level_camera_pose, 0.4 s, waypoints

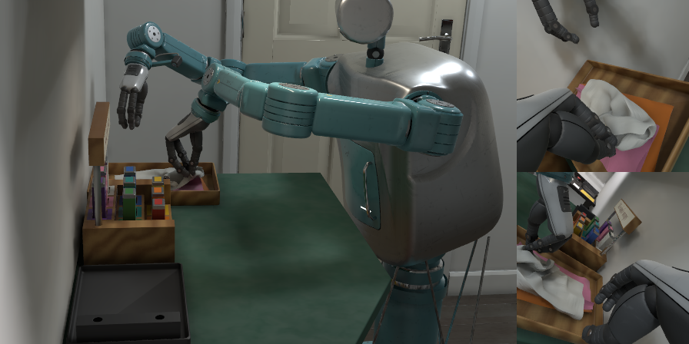R -277 484 1753, -2 99 -14, -21 -14 -97, 33, tips 15 23 125, 21 70 125, 4 71 125. L -135 556 1632, 14 99 -3, 97 -14 -21, 0, tips 12 -40 125, 21 -47 124, 5 -49 126. Base. Camera 1416, 1 32 95, 100 -4 0
R431621688498599486479486403033t500500500i500500500m500500500 L466639658514599497597486479000t500500500i500500500m500500500 B500500500

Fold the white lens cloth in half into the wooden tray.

Rt501499500 L468640658515599497596485476000t506471487i498516492m500512493
